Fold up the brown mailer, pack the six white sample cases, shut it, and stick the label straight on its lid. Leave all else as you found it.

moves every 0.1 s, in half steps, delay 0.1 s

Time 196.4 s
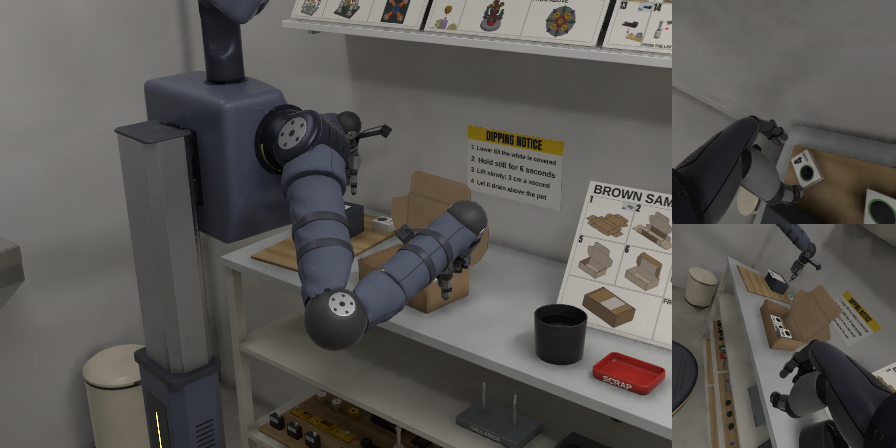C521 R542675632500599514494486599012t516528625i515566625m507544574r490540566l479539560e492648548 L504690833500600499507499400069t515496624i524412625m506412625r490459566l479461560e430635777

L500500500
hold
L502500500
L502500500
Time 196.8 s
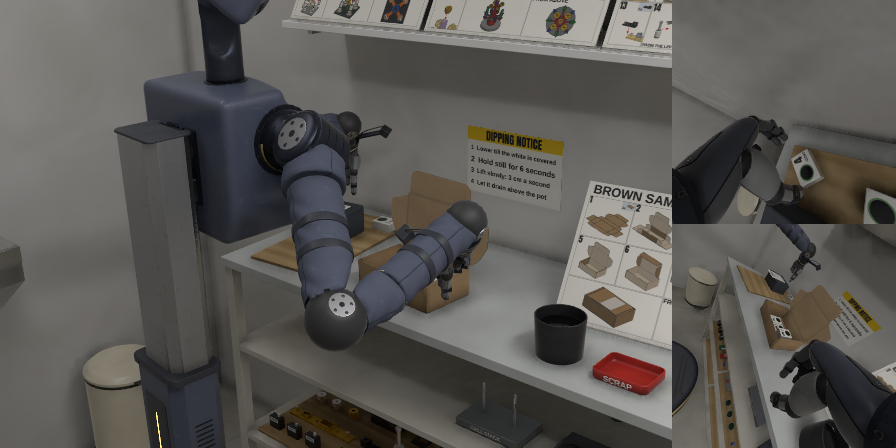C521 R542675632500599514494486599012t516528625i515566625m507544574r490540566l479539560e492648548 L504690833500600500507500400069t515496624i524412625m506412625r490459566l479461560e430635777

hold
hold
L497530503t500502500i500497500m500497500
L495558505
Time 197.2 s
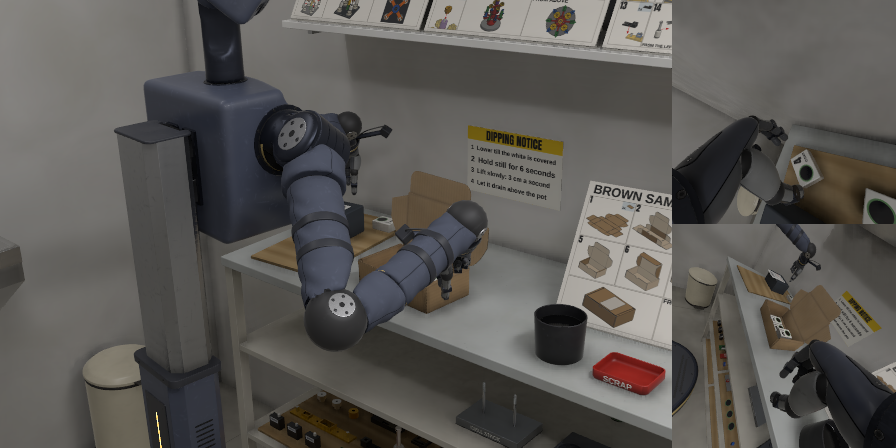C521 R542675632500599514494486599012t516528625i515566625m507544574r490540566l479539560e492648548 L504690833500600500507500400069t515496624i524412625m506412625r490459566l479461560e431635777

L495566505
L499560504e511514488
L500556500
L500548498
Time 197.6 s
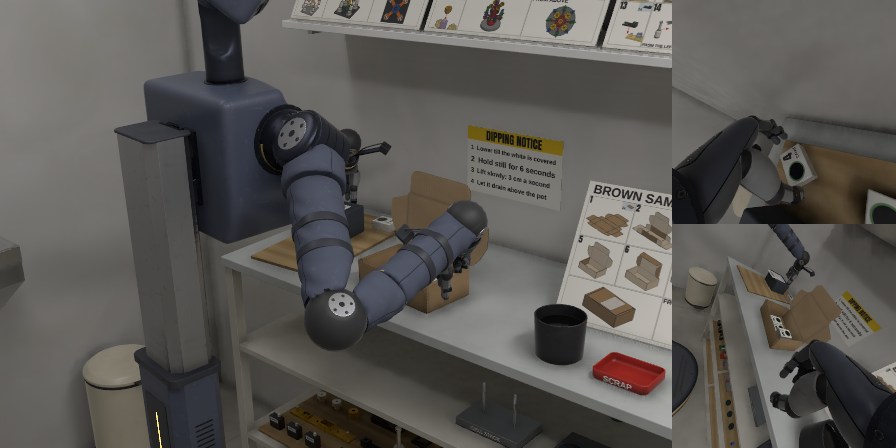C521 R542675632500599514494486599012t516528625i515566625m507544574r490540566l479539560e492648548 L503703834500600499507500400074t515497624i524409625m506409625r490459566l479461560e433639774

L499530498
hold
hold
hold
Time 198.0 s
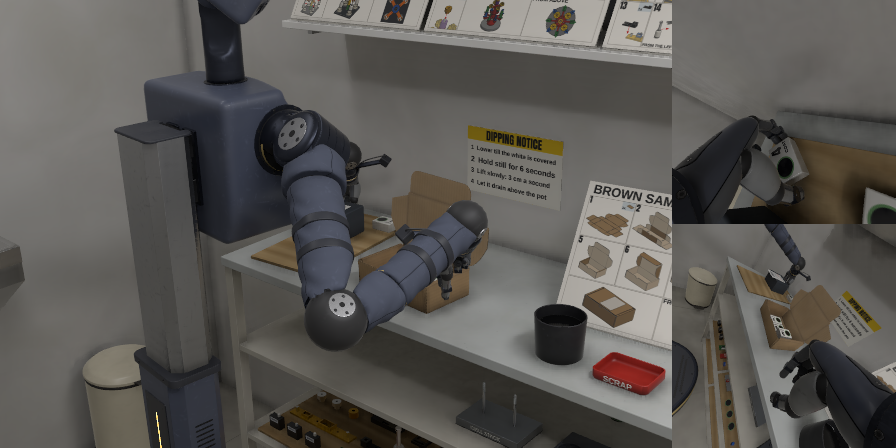C521 R542675632500599514494486599012t516528625i515566625m507544574r490540566l479539560e492648548 L503710834500600500507500400074t515497624i524409625m506409625r490459566l479461560e435641772

Lt500496500i500504500m500504500
Lt500495500m500505500
Lt500495500i500505500m500505500
Lt500495500i500505500m500505500
Lt500496500i500505500m500505500
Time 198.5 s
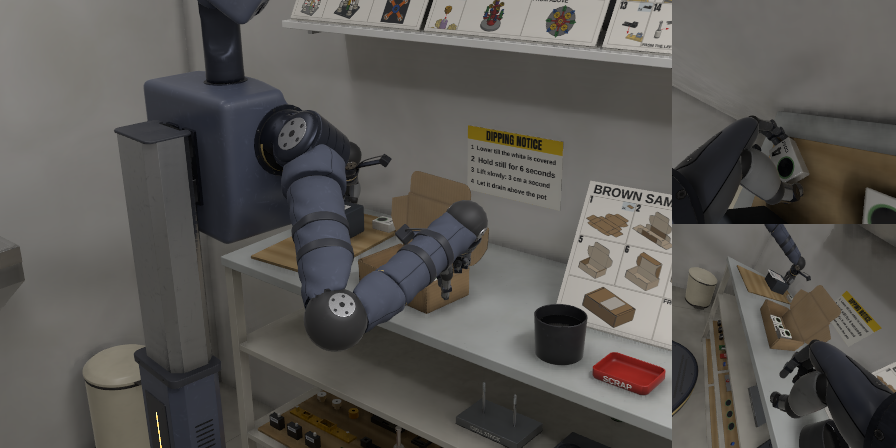C521 R542675632500599514494486599012t516528625i515566625m507544574r490540566l479539560e492648548 L503710834500600500507500400065t515493624i524413625m506413625r490459566l479461560e435641772

Lt500496500i500505500m500505500
Lt500496500i500505500m500505500
Lt500501500i500505500m500505500
L500494500t500499500i500501500m500501500
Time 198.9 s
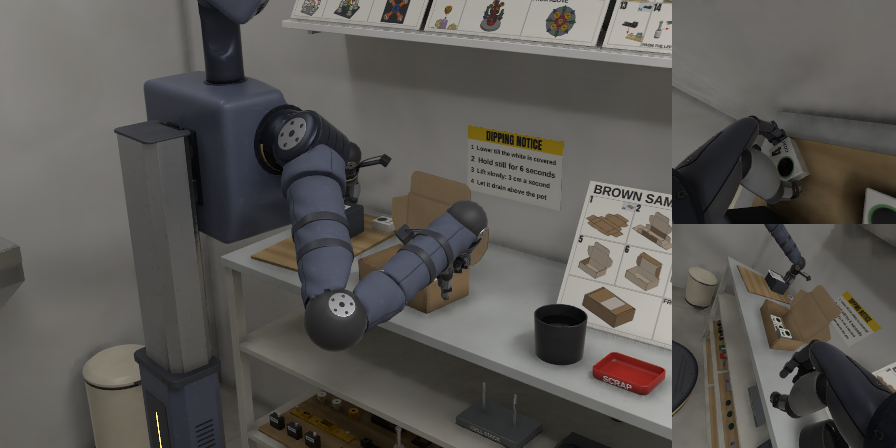C521 R542675632500599514494486599012t516528625i515566625m507544574r490540566l479539560e492648548 L503710834500600500507500400056t515490624i524419626m506419625r490459566l479461560e435641772

L502462500t500491500i500502500m500502500r500500499l500500499
L500426500t501483499i499504500m500504499r500500497l500500497
L499410494500502500500t501481498i499507499m500507498l501500497
L503412480500504500500i499509499m500509498r500500497
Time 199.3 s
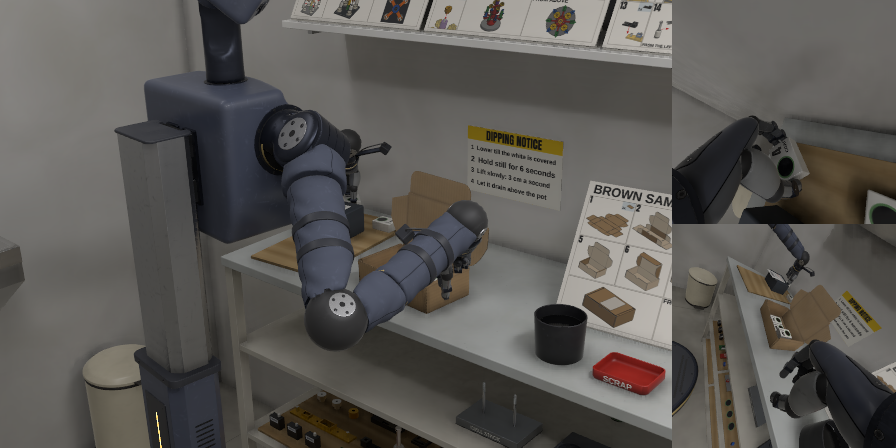C521 R542675632500599514494486599012t516528625i515566625m507544574r490540566l479539560e492648548 L503699834500600500507500400054t515488625i524419626m506419626r490459564l479461558e432639774

L511414453500510500500t501483498i499511499m500511498r500500497l501499497e473472518
L515418426500516500500e469474517
L515424403500522502500m499510498r500500497l500500498
L510430387498524501500t501482497i500509499r500500497l500500498
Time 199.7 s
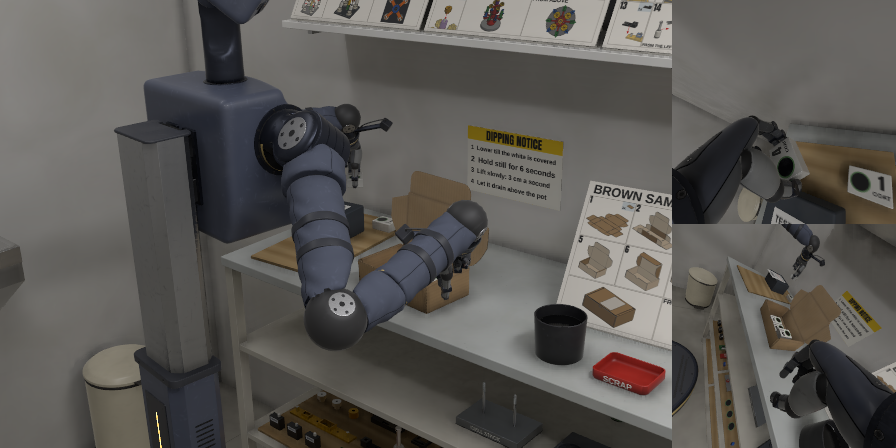C521 R542676632500599514494486599012t516528625i515566625m507544574r490540566l479539560e492648548 L506680822500600501497501400053t515488625i523420626m507420625r490460561l479460555e426633778

L504440380498526500500
L498452376498526500500
L493466373498526501500i499509499m500509498r499499498l500499499
L490478368498528501500e498502500
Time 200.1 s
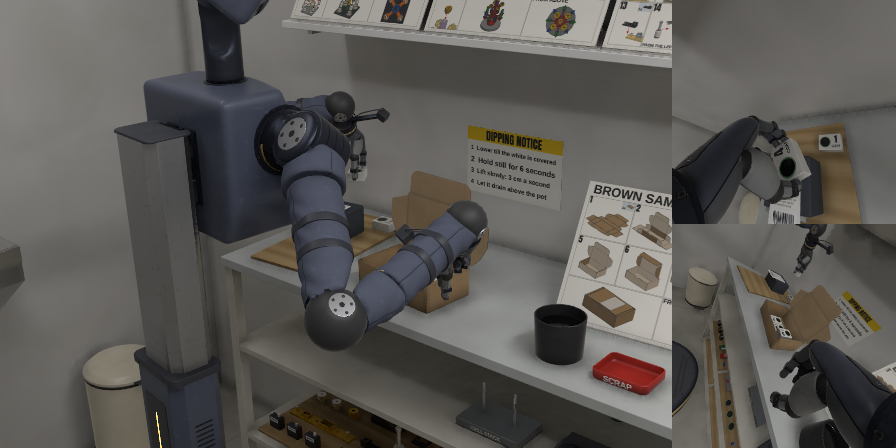C521 R542675632500599514494486599012t516528625i515566625m507544574r490540566l479539560e492648548 L507668795501600501478501402053t515488624i524420626m506420625r490460558l479460553e421632779

L492490367498528501500e509508496
L497502366500528502500r500499499l500499499e523518489
L507514364498528501500e541526481
L519522367498528501500e555532474
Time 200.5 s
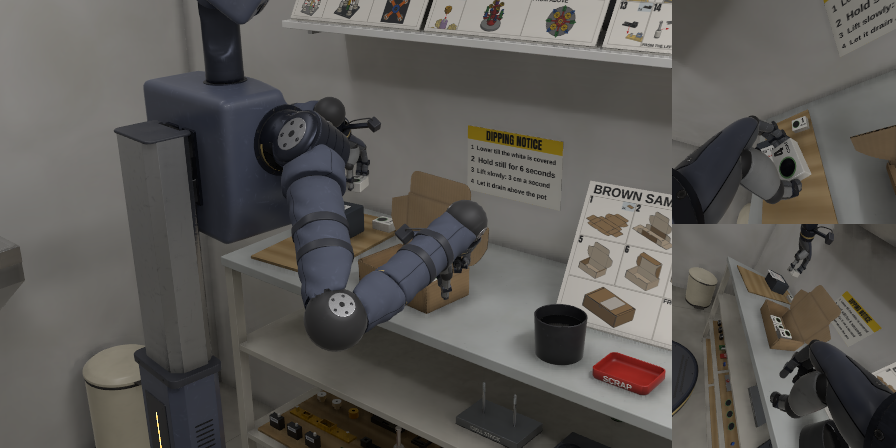C521 R542675632500599514493486599012t516528625i515566625m507544574r490540566l479539560e492648548 L506666766500600501458501409053t515488624i524420626m506420625r490458557l478459552e423634778

L532532374500528502500t500481498r500498499e565536466
L542540381500528502500e571536459
L555546390498526500500e573534453
L563552396498526500500e572532449
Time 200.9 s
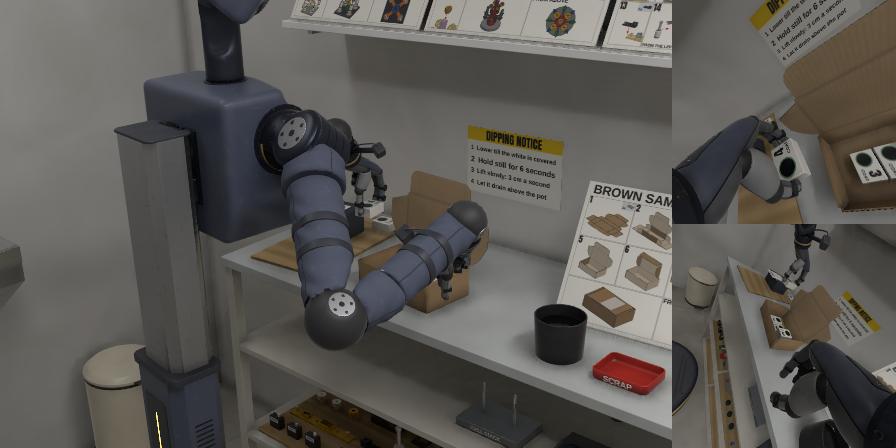C521 R542675632500599514494486599012t516528625i515566625m507544574r490540566l479539560e492648548 L514674739500600501440500420053t515488624i524420626m506420625r490457556l478458551e437642771

L572558404498526500500e569528444
L576562413500522500500e563524443
L565566431500518498500e549520448
L551568448499514498500
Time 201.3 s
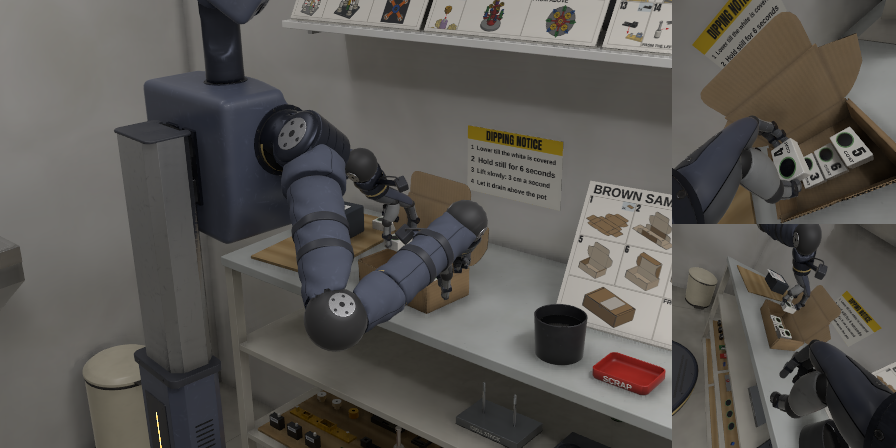C521 R542675632500599514494486599012t516528625i515566625m507544574r490540566l479539560e492648548 L530687718499600501427500432053t515488624i524420626m506420625r490457556l478458551e453648759

L529570474498508500500
L510568494
L500556502
L498538501
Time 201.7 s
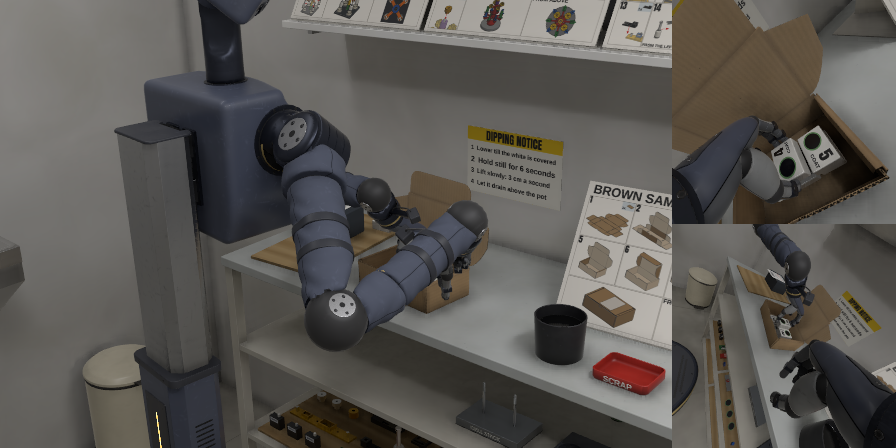C521 R542675632500599514494486599012t516528625i515566625m507544574r490540566l479539560e492648548 L535702713499600500423499436053t515488624i524420626m506420625r490457556l478458551e456653752

L500518502
hold
hold
Lt502481498
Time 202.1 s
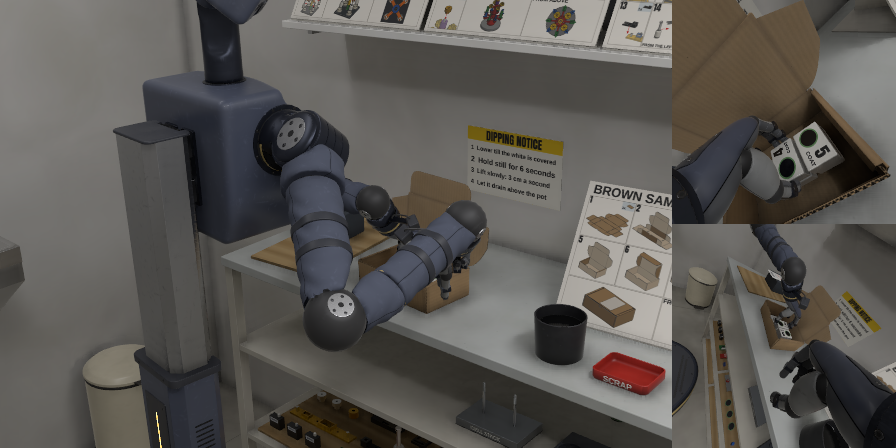C521 R542675631500599514494486599012t516528625i515566625m507544574r490540566l479539560e492648548 L535704713500600500423500436053t514488624i524421625m506421625r490457556l478458551e455654751

L502500500500500500500
hold
hold
L500502502
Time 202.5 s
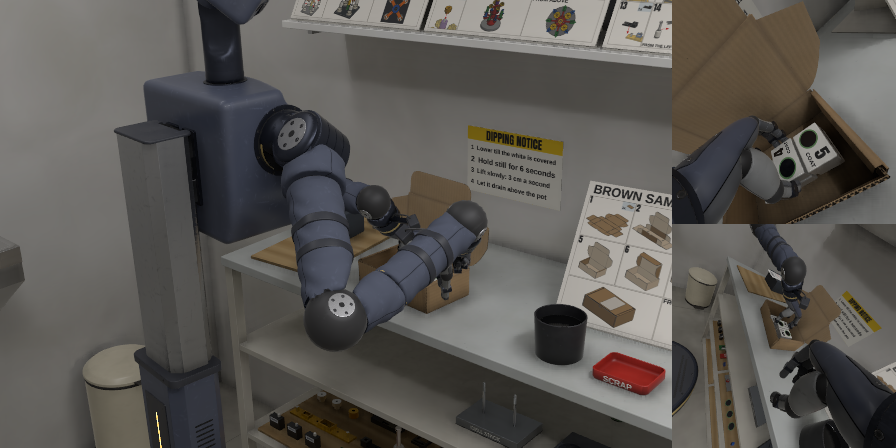C521 R542675632500599514494486599012t516528625i515566625m507544574r490540566l479539560e492648548 L536704713500600500423501436053t514488624i524421626m506421625r490457556l478458551e455654751

hold
L500500500
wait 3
Lt502486498i499506499m500506499
Lt501495500i500502500m500502500
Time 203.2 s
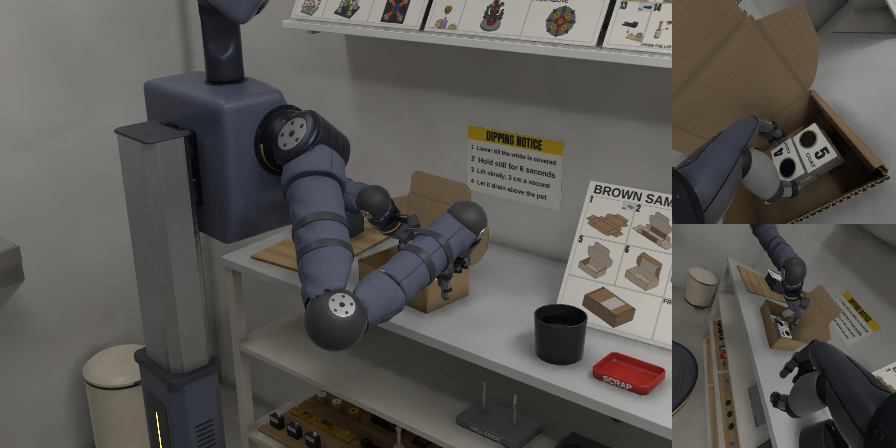C521 R542675632500599514494486599012t516528625i515566625m507544574r490540566l479539560e492648548 L536704713500600500423500436053t515488624i524421626m506420625r490457556l478458551e455654751

Lt500501500i500499500m500499500
Lt499502500i500498500m500498500
Lt499503500i500497500m500497500
Lt500504500i500496500m500496500
Lt500505500i500493500m500493500r500502504l500501501
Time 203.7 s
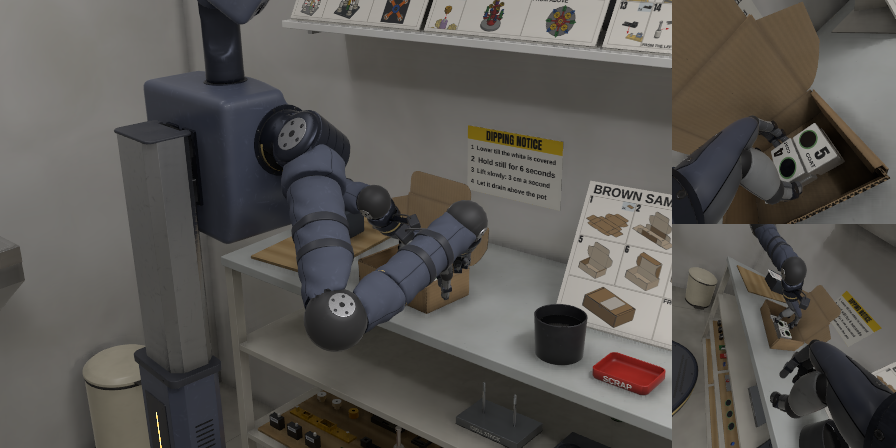C521 R542675632500599514494486599012t516528625i515566625m507544574r490540566l479539560e492648548 L536704713500600500423500436058t515491624i524418625m506418625r490457556l478458551e455654751

Lt500503500l501502505
Lr500502507l500501504
Lr500500504l500501503
L500494500r500500504l500500502
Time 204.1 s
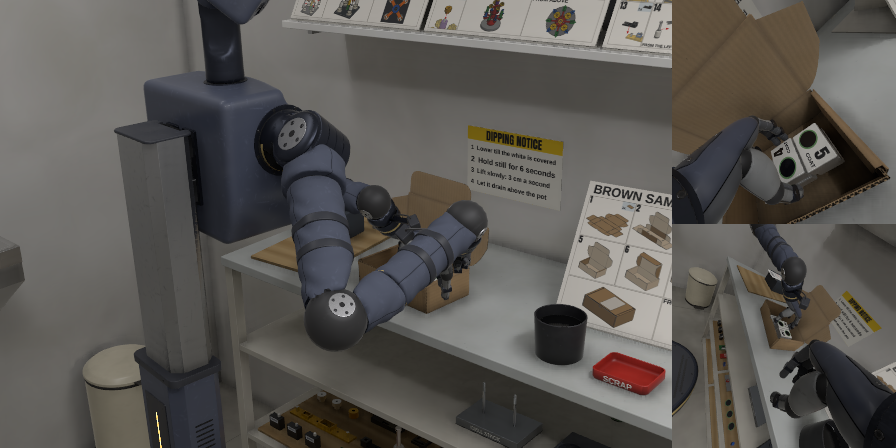C521 R542675632500599514494486599012t516528625i515566625m507544574r490540566l479539560e492648548 L536704713500600500423500436069t515495624i524412626m506412625r490459560l478460555e455654751

L498468501
L493440504r500500502l501500502
L482426516500498500500
L470422530r500501501l500500502e489470537
